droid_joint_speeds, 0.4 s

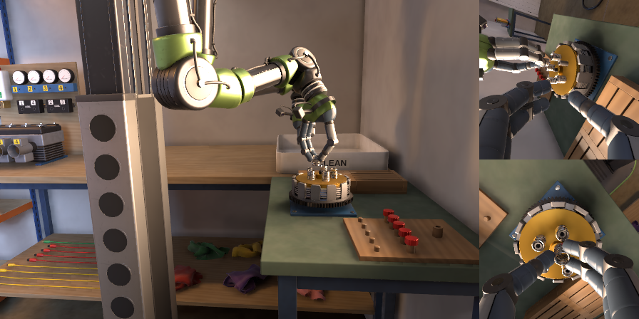R joints -49 -1 104 -39 -99 -100, 378 19 991, -2 1 -100, -77 64 3, 9, tips 0 -12 145, 12 13 147, -12 14 147. L joints 23 -13 110 20 -108 -97, 361 174 1015, 9 -87 -48, -20 46 -87, 20, tips 0 19 146, 12 -18 146, -12 -18 147. Torso joints 810. Base. Camera 296 -873 1167, -13 97 -20, 99 12 -3

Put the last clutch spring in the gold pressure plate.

[-0.10, 0.05, -0.09, 0.00, -0.03, 0.10, 1.00, 0.000, 0.000, 0.000, 0.000, 0.000, 0.000, 0.000, 0.000, 0.000, 0.00, 0.00, 0.00, 0.00, 0.00, 0.00, 0.84, 0.000, 0.000, 0.000, 0.000, 0.000, 0.000, 0.000, 0.000, 0.000, 0.000, 0.000, 0.000, 0.000]
